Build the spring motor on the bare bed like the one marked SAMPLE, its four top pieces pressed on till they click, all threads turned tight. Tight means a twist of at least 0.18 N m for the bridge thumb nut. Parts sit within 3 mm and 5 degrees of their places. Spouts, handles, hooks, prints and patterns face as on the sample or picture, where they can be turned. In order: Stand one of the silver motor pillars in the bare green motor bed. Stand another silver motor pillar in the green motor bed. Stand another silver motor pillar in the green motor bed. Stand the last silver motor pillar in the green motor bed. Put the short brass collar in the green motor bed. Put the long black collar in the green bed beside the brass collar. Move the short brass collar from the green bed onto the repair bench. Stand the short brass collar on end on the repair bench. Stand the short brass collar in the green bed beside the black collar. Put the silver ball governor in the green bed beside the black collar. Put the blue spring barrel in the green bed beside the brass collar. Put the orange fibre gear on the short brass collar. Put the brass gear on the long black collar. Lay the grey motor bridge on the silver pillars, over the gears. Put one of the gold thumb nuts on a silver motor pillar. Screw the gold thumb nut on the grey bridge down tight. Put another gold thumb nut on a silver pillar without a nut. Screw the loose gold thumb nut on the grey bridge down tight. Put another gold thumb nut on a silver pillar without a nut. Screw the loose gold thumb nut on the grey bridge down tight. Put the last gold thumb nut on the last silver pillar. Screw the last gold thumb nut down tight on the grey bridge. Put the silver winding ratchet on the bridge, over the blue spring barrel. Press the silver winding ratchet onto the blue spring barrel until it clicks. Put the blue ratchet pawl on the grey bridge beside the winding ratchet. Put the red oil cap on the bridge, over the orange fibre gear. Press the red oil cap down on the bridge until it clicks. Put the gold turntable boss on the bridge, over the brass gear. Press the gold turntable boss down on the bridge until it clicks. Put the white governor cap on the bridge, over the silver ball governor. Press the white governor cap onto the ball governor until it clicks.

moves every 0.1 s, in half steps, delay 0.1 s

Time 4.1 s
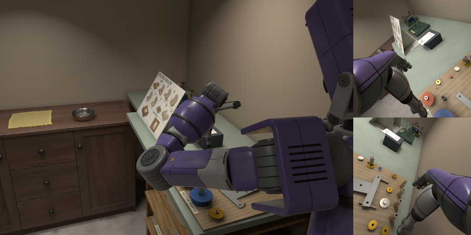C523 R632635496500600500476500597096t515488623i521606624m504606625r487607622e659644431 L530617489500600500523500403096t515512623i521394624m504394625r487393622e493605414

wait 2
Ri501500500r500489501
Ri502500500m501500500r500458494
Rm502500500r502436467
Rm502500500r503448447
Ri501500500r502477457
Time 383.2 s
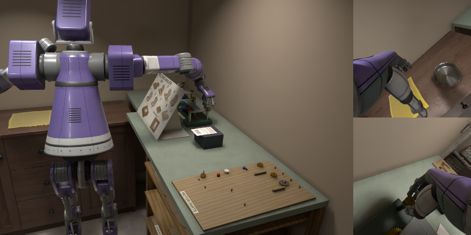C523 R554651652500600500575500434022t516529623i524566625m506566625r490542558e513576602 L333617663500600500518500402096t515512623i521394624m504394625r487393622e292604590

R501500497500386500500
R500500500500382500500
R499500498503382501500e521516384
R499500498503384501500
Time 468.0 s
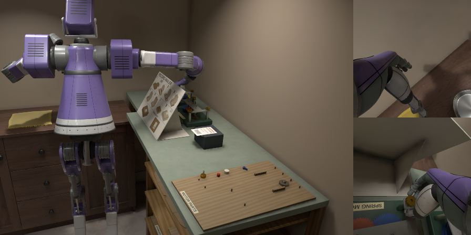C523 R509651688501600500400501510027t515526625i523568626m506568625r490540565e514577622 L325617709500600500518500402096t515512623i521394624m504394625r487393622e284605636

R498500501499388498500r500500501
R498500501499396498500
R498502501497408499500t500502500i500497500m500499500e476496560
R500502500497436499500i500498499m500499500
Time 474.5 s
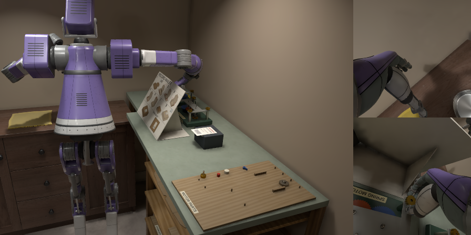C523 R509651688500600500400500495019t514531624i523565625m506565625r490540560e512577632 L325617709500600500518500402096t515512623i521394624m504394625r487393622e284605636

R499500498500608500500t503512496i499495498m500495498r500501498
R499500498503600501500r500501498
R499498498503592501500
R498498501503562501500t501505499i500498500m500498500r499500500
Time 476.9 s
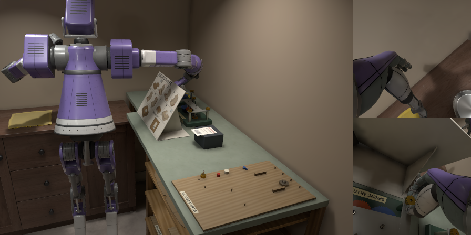C523 R509651688500600499400500495018t514531624i524565625m506564625r490540560e512577632 L325617709500600500518500402096t515512623i521394624m504394625r487393622e284605636

R499500498502610499500t503514496
R499500498503602501500
R499498498503590501500t503513496i499494498m499495498r500501499
R497498499501562502500t501506498i499497499m500498499
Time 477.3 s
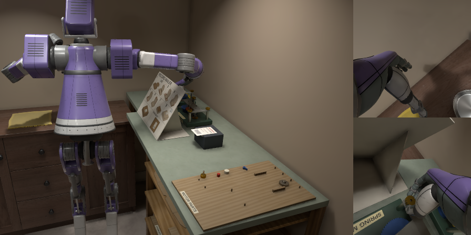C523 R509651688500600499422501563018t514531624i524565625m506564624r490541558e515577611 L325617709500600500518500402096t515512623i521394624m504394625r487393622e284605636

R497498499501532502500t500499500i500501500m501500500r500500501
R498500501500488500500t500499500m501501500r500499501
R500500500500448500500t500499500i500502500m500502500
R501500502500416500500
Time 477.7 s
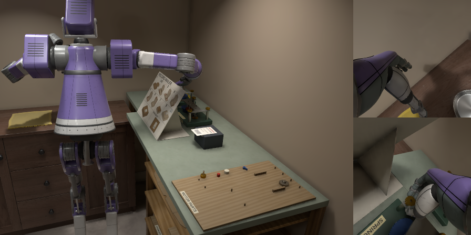C523 R509651688500600499430501572021t514529624i524566625m507565625r490541558e515576605 L325617709500600500518500402096t515512623i521394624m504394625r487393622e284605636

R501500502500400500500i500501500
R499500503500390500500
R499500503500388500500
R498502501499388498500i500499500
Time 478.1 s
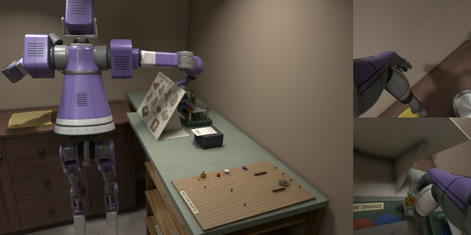C523 R509651688500600500400500510023t514528624i524567625m506566625r490541558e514577622 L325617709500600500518500402096t515512623i521394624m504394625r487393622e284605636

R498502501499390498500t501499500r500500501
R498500501497398499500m500501500r500500502e472494576
R501500502497410499500r500500507
R501500502499436498500r500500507
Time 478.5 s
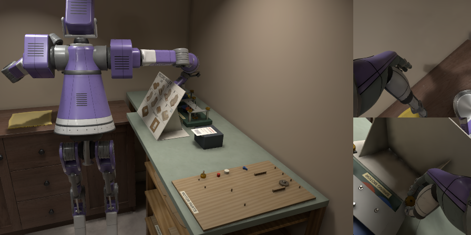C523 R509651688499600500420499440024t515527624i524567625m506567625r490541560e509577641 L325617709500600500518500402096t515512623i521394624m504394625r487393622e284605636

R500504500499468498500t501507499i499497500m500497500r500500504
R502502499499514498500t501514497i499494499m500494499r500501498
R502500499500556500500t502516496i499492498m499493498r500500497
R502500499502586499500r500500497
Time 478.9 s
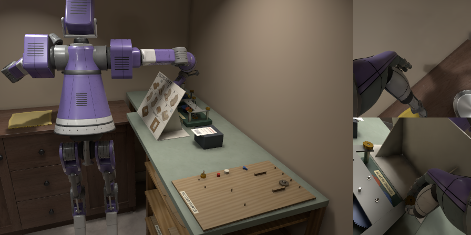C523 R509651688500600499431500428019t515531624i523566625m506565625r490541565e507577645 L325617709500600500518500402096t515512623i521394624m504394625r487393622e284605636

R501500497502600499500i499492498m500494498r500500497
R501500497500608500500t503514496i499491498m500494498
R501500497500610500500r500500497
R501500497500610500500r500501497e521504389
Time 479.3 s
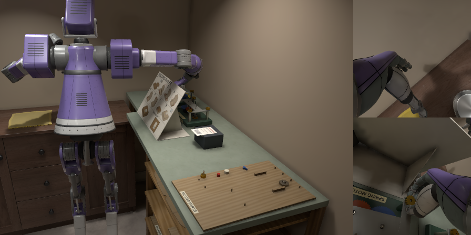C523 R509651688501600499400500495018t514531624i524565625m506563624r490541560e512577632 L325617709500600500518500402096t515512623i521394624m504394625r487393622e284605636

R501500497503608501500
R499500498503602501500
R499500498503592501500t503513496i499494498m500496499r500501498e499496411
R497500499502562499500t501506498i499497499m500498499r500500499
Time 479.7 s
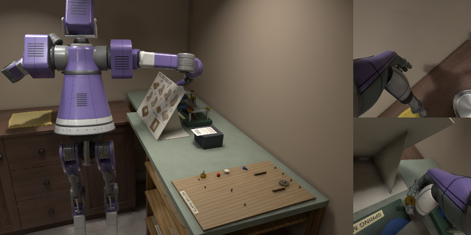C523 R509651688500600499423501563018t514531624i524565625m506563624r490542558e515577611 L325617709500600500518500402096t515512623i521394624m504394625r487393622e284605636

R497498499502530499500t500499500i500501500m500500499r500500501
R498500501500486500500m500501500
R500500500500448500500t501499500i500502500m500502500
R501500502500416500500t501499500i500502500m500502500
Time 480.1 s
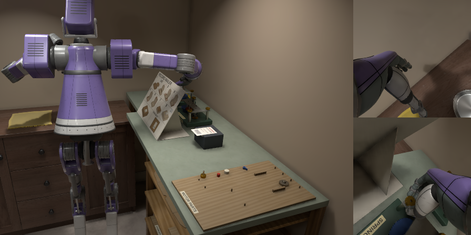C523 R509651688500600499430501572021t513529624i524566625m506565624r490542558e515577605 L325617709500600500518500402096t515512623i521394624m504394625r487393622e284605636

R501500502500400500500t500499500
R499500503498390501500
R499502503498388501500
R499502503500390500500
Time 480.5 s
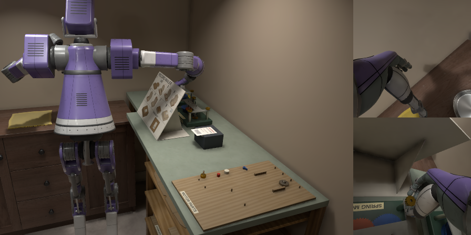C523 R509651688500600500400500509024t514528624i524568625m506566624r490542558e514577622 L325617709500600500518500402096t515512623i521394624m504394625r487393622e284605636

R498502501499390498500t500499500r500499502
R498500501499396498500t501498500m500500501r500498504
R500500500499410498500t501500500i500499500m500501501r500498508
R500500500499436498500r500499506e485494537
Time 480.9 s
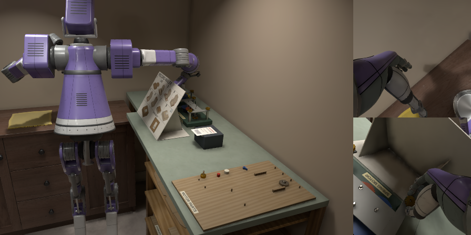C523 R509651689500600500420500440025t514527624i524568625m506567625r490541561e509577641 L325617709500600500518500402096t515512623i521394624m504394625r487393622e284605636

R500502500499468498500t501508499i499496499m500498499r500500502
Rt500502500i500497500m500497500r500500501
Rt501503500m500498500
R500500500500500500500t501508498i499495499m500496499r500501498
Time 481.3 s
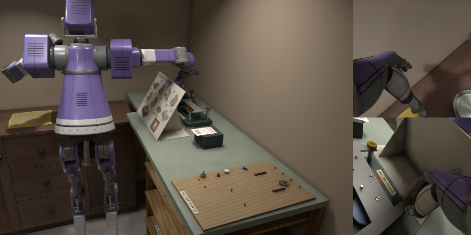C523 R509651688500600500435500424021t515530624i524566626m506565625r490540566e507576645 L325617709500600500518500402096t515512623i521394624m504394625r487393622e284605636

Rt502515495i499492497m500494497r500500497
hold
R502500499500524500500t501515496i499491498m500493498r500500497
R502500499500558500500t501511497i499492498m500495499r500500497
R501500497500586500500t501509498i499493499m500496499
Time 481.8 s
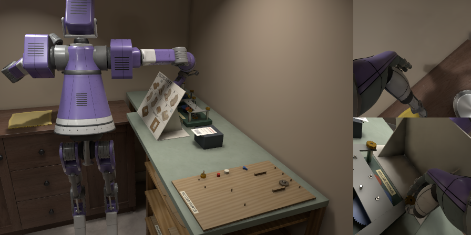C523 R509651689500600500431500427018t515532623i524566625m506564624r490540562e507577645 L325617709500600500518500402096t515512623i521394624m504394625r487393622e284605636

R502500499500602500500t503510498r500500497
R502500499500606500500t503512497i498493498m500495498
R502500499500610500500t504513496i498492498r500501497
R501500497502610499500t503512496i498492498e521504389
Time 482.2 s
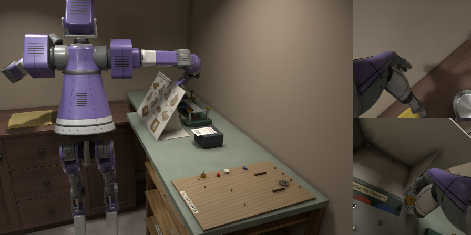C523 R509651688501600499401500485018t514531624i524565625m506564625r490540559e512577632 L325617709500600500518500402096t515512623i521394624m504394625r487393622e284605636

R501500497502608499500t503511497i499493498m500496499
R499500498503600501500t503510497r500501499e505506396
R499500498503590501500i499494498
R499500498503562501500t501504499i499497499m500498499
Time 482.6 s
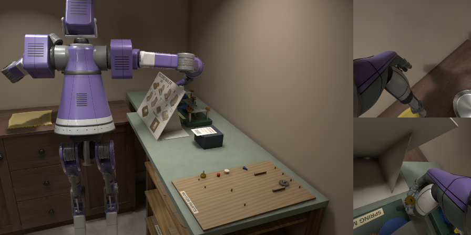C523 R509651688501600499418501557018t514531624i524565625m506564625r490541557e515578611 L325617709500600500518500402096t515512623i521394624m504394625r487393622e284605636

R499500498501532502500t499500500i500501500m500501500r500499501
R498500501500488500500t500499500i500501500
R500500500500446500500t501499500i500502500m500502500
R501502502500416500500t501498500i500502500
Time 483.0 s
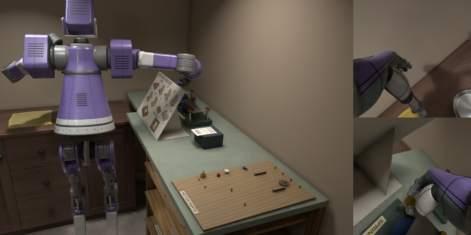C523 R509651688500600500434500575021t514530624i524567625m506565625r490541557e515577605 L325617709500600500518500402096t515512623i521394624m504394625r487393622e284605636

R501502502500398500500
R499500503498392501500m500501500
R499498503498392501500
R498500501499390498500
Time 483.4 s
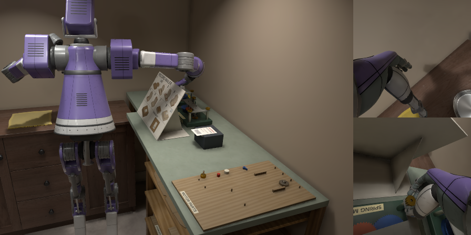C523 R509651688500600500402500518024t514528624i524568625m506567625r490541557e514578623 L325617709500600500518500402096t515512623i521394624m504394625r487393622e284605636

R498502501499390498500t500499500r500500504
R498502501499400498500i500499500e473494575
R498500501499410498500r500499508
R501498502499436498500t501500500
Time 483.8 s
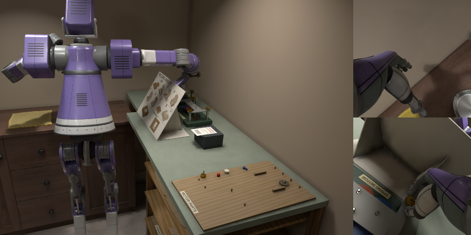C523 R509651688500600500416500446025t514527624i524568625m506567625r490541560e509577641 L325617709500600500518500402096t515512623i521394624m504394625r487393622e284605636

R500502500497468499500t501505499i499497499m500498499r500500503
R502502499500514500500t500502500i500496500m500497500r500500501
R502502499500556500500t500502500i500498500m500499500
R502500499502588499500t501506498i499496499m500497499r500500498
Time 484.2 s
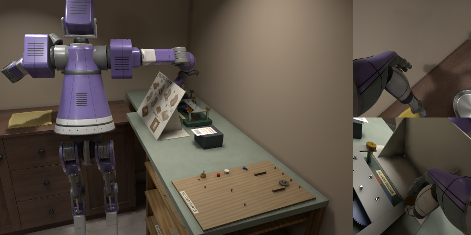C523 R509651688500600499432500427021t515529624i524567625m506566624r490540565e507577645 L325617709500600500518500402096t515512623i521394624m504394625r487393622e284605636

R502500499502600499500t502513496i499494498m500495498r500500497
R501500497500608500500t502514496i499493498m500494498
R501500497500610500500r500500497
R501498497500610500500t503514496i499492498m500494498r500500497e523506388
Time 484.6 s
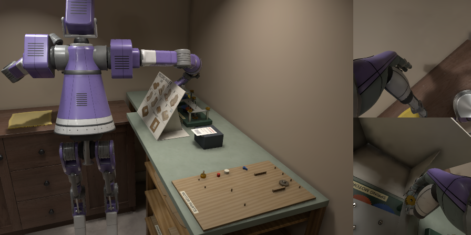C523 R509652688501600499401501485019t514531623i524565625m506564624r490540563e512577632 L325617709500600500518500402096t515512623i521394624m504394625r487393622e284605636

R501498497503610501500
R499500498503602501500r500500497
R499498498503590501500t503513496
R497498499503564501500t501506499i499497499m500498499r500500499e498496443
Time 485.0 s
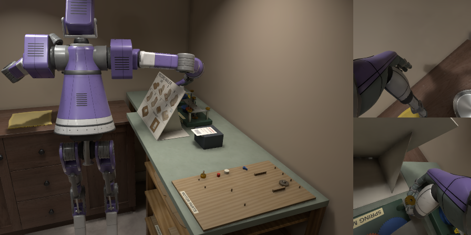C523 R509652688500600499418501557018t514531623i524565625m507564624r490540560e515578611 L325617709500600500518500402096t515512623i521394624m504394625r487393622e284605636

R497498499503530501500t499500500i500501500m500501500r500500502
R498498501500486500500t500499500
R501498502500448500500t501499500i500502500m500501500
R499500503500416500500
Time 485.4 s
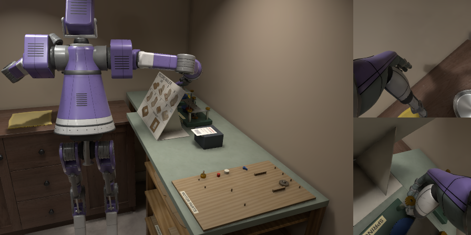C523 R509651688500600500434500575021t513530624i524566625m507566625r490540560e515577605 L325617709500600500518500402096t515512623i521394624m504394625r487393622e284605636

R499502503500400500500
R499500503500390500500
R500500500498390501500i500499500
R498500501497388499500t499501499
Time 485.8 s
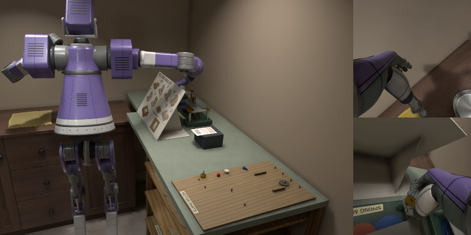C523 R509651688500600500402500519023t515528624i524567625m507566625r490540561e514578622 L325617709500600500518500402096t515512623i521394624m504394625r487393622e284605636

R498502501499390498500
R498502501499398498500e473492578
R500502500499408498500t501497501m500501501r500500504
R501500502499436498500t501499501r500500505
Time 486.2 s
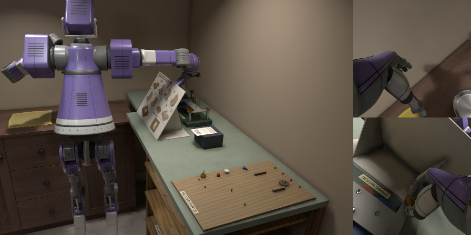C523 R509651688499600500416500446023t514528623i524567625m507566624r490540561e509577641 L325617709500600500518500402096t515512623i521394624m504394625r487393622e284605636

R500502500499468498500t501505499i499497499m499497499r500500503
R502500499499514498500t501513497i499493499m499493498r500501498
R502500499500556500500t501516496i499492498m499492497r500500497
R502500499500586500500t501512497i499492498r500500497
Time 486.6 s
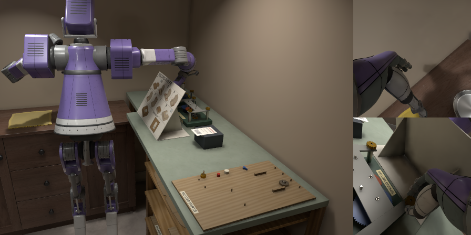C523 R509651688500600500431500427020t515530623i524566625m506565624r490540564e507576645 L325617709500600500518500402096t515512623i521394624m504394625r487393622e284605636

R502500499500602500500t502509498i499494498m500496499r500500497
R501500497500606500500t503510497i499493498
R501500497502608499500t503509498i499494499r500500497
R501500497502610499500t503511497r500501497
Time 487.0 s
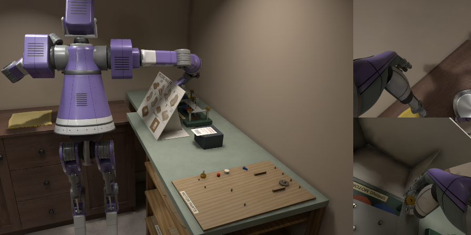C523 R509651688500600499401500485018t514531623i524565625m506564624r490541560e512577632 L325617709500600500518500402096t515512623i521394624m504394625r487393622e284605636

R501500497502610499500t502512496i499492498m500495498e514512388
R499500498503602501500t502514496m500494498r500501498
R499500498503590501500t502512497i499492498m500495498r500501499
R499500498501560502500t501506498i499497499m500498499
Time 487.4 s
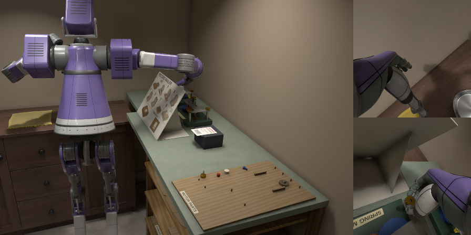C523 R509651688501600499418501558018t514531623i524565625m506563624r490542557e515579611 L325617709500600500518500402096t515512623i521394624m504394625r487393622e284605636

R498500501501532502500t501500500i500501500m500501500r500499501
R498500501500488500500t501499500i500502500m500501500r500499501
R500500500500448500500t501499500i500503500m500502500
R501502502500416500500
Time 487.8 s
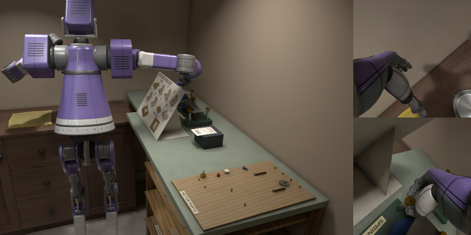C523 R509651688500600499434500575021t514529624i524566625m506565625r490541557e515578605 L325617709500600500518500402096t515512623i521394624m504394625r487393622e284605636

R501500502500398500500m500501500
R499500503500392500500
R498500501500388500500
R498500501497390499500
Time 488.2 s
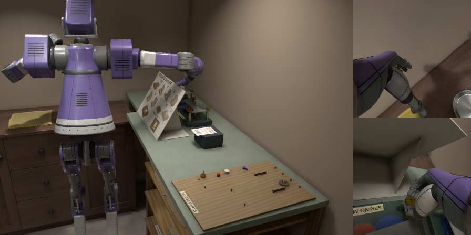C523 R509651688500600500402500519023t515529624i524568625m506566625r490541557e514578622 L325617709500600500518500402096t515512623i521394624m504394625r487393622e284605636

R498500501497390499500
R499500503499398498500
R499502503500408500500t500497501r500499505e476494560
R500502500499436498500t500499500m500501500r500499509
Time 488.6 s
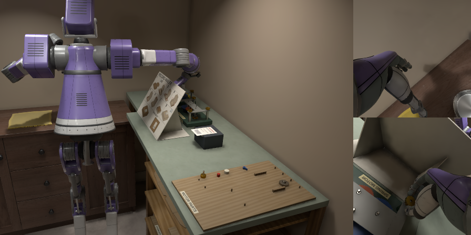C523 R509651688500600500416500446024t515528624i524568625m506566625r490541557e509577641 L325617709500600500518500402096t515512623i521394624m504394625r487393622e284605636

R500500500499466498500t501506499i499497499m500498499r500500507
Rt501513497i499494499m500495499r500501500
Rt501516496i499492498m500493498r500500497
Rt501513496r500500497
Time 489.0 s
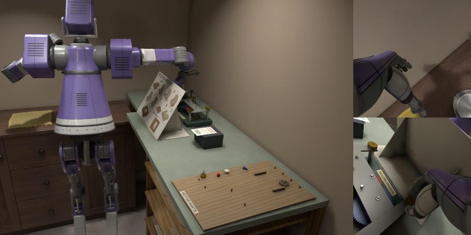C523 R509651688500600500436500423020t515531623i523567625m506565624r490541565e507576646 L325617709500600500518500402096t515512623i521394624m504394625r487393622e284605636

Rt501513496i499492498m500494498r500500497
hold
R500500500500524500500m500494498r500500497
R502500499500558500500r500501497
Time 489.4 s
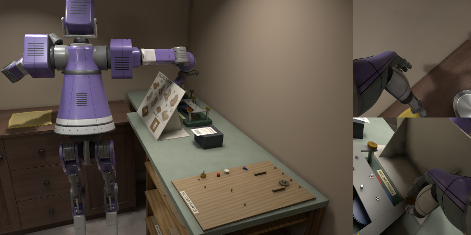C523 R509651688500600500435500424018t515531623i523566625m506564624r490541560e507576646 L325617709500600500518500402096t515512623i521394624m504394625r487393622e284605636

R502500499500586500500
R501500497502600499500
R501500497502608499500t503513496r500501498
R501498497501608502500
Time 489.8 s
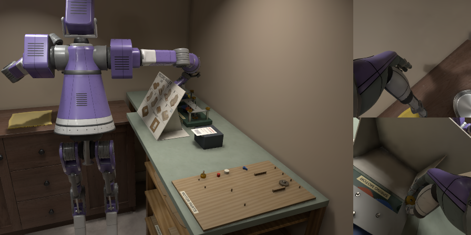C523 R509651688501600499406500467018t514531623i523565625m506564624r490542557e511577637 L325617709500600500518500402096t515512623i521394624m504394625r487393622e284605636

R501500497501610502500e521508389
R499500498502610499500
R499498498502602499500e506510398
R499498498503590501500t502512496i499494498r500501500
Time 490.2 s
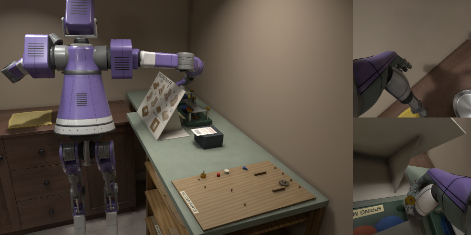C523 R509651688501600499409501542018t515531623i523565625m506564624r490543556e515578616 L325618709500600500518500402096t515512623i521394624m504394625r487393622e284605636

R498498501503562501500t501506498i500497499m500498499
R498498501501530502500t500499500i500501500m500500499r500499500
R498498501500486500500t500499500m500501500r500499500
R500500500500448500500t500499500i500502500m500501500
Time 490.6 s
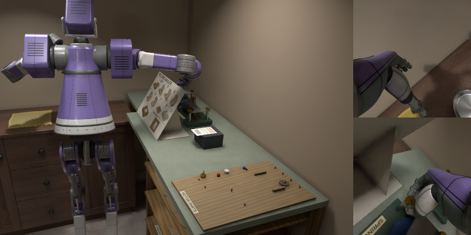C523 R509651688500600500436501577019t514530623i524566625m506564624r490543556e515578604 L325617709500600500518500402096t515512623i521394624m504394625r487393622e284605636

R501502502500418500500i500501500
R501502502498400501500
R499500503498392501500
R498500501500388500500t500501500i500498500
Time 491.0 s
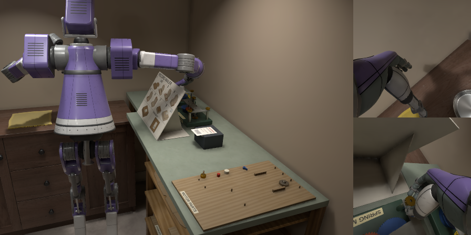C523 R509651688500600500407500538023t514529624i524568625m506566624r490542556e515578617 L325617709500600500518500402096t515512623i521394624m504394625r487393622e284605636

R498500501499390498500
R500500500499390498500
R500500500499396498500
R500502500499408498500t500498501i500500501m500502501r500499505
